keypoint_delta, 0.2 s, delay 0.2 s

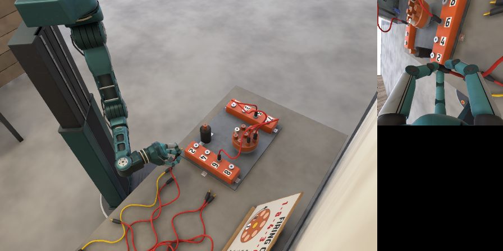R -131 1032 702, 64 66 40, -58 75 -32, 13, tips 0 -12 153, 17 10 153, -11 7 150. Base. Camera 1180, -6 77 64, 100 8 0

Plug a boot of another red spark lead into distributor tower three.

R488443495510469512530453526t500500500i486492493m516491489 B500500500
